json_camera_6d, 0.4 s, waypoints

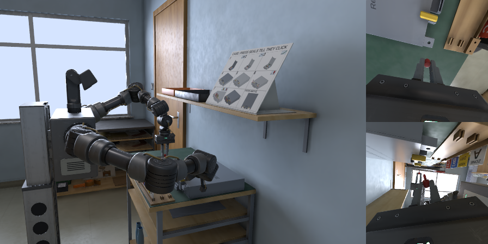R 7 234 1288, -46 16 87, -77 41 -49, 14. L -109 195 1596, -1 98 18, -93 6 -36, 14. Base. Camera 1381, 1 -99 -17
{"right": {"position": [0.007, 0.234, 1.288], "rotation": [0.433, 0.899, 0.063, -0.772, 0.406, -0.488], "gripper": 0.014}, "left": {"position": [-0.109, 0.195, 1.596], "rotation": [0.367, 0.170, -0.914, -0.930, 0.057, -0.363], "gripper": 0.014}, "base": [0.000, 0.000, 0.000]}

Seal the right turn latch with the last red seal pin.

{"right": {"position": [0.015, 0.251, 1.281], "rotation": [0.232, 0.972, 0.041, -0.906, 0.232, -0.354], "gripper": 0.010}, "left": {"position": [-0.100, 0.201, 1.576], "rotation": [0.367, 0.169, -0.915, -0.930, 0.058, -0.362], "gripper": 0.009}, "base": [0.000, 0.000, 0.000]}
